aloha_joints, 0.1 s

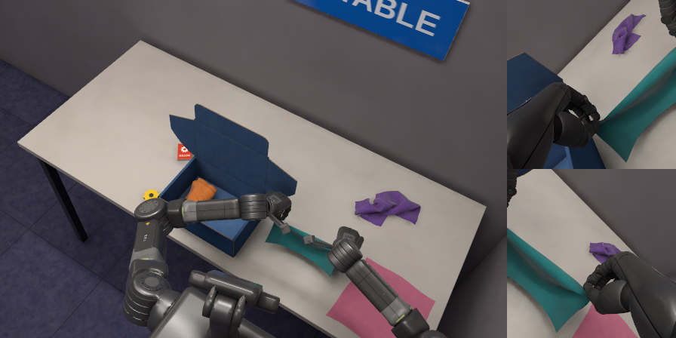R joints 76 37 -76 112 43 -80 64, 511 -91 941, 6 1 -100, 99 15 7, 0, tips 16 52 119, 21 57 125, 4 55 124, -12 52 122, -28 54 109. L joints 61 37 -56 114 38 -86 50, 509 117 940, 7 -1 -100, -98 18 -7, 0, tips 17 -46 121, 22 -58 125, 4 -54 123, -12 -53 122, -28 -54 109. Torso joints 281. Base. Camera -252 -183 2297, 52 28 -81, 52 -86 4
[1.061, 0.637, -0.984, 1.987, 0.661, -1.501, 0.878, 0.00, 0.017, -0.046, 0.121, 0.022, -0.058, 0.125, 0.004, -0.054, 0.123, -0.012, -0.053, 0.122, -0.028, -0.054, 0.109, 1.330, 0.644, -1.320, 1.957, 0.745, -1.400, 1.120, 0.00, 0.016, 0.052, 0.119, 0.021, 0.057, 0.125, 0.004, 0.055, 0.124, -0.012, 0.052, 0.122, -0.028, 0.054, 0.109, 0.281, 0.000, 0.000, 0.000]

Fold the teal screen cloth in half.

[1.017, 0.659, -0.995, 2.053, 0.535, -1.455, 0.936, 0.00, 0.019, -0.066, 0.110, 0.020, -0.041, 0.118, 0.005, -0.050, 0.121, -0.012, -0.053, 0.122, -0.028, -0.054, 0.109, 1.294, 0.667, -1.338, 2.026, 0.591, -1.388, 1.195, 0.00, 0.019, 0.067, 0.111, 0.020, 0.040, 0.118, 0.004, 0.051, 0.122, -0.012, 0.053, 0.122, -0.028, 0.054, 0.109, 0.281, 0.000, 0.000, 0.000]
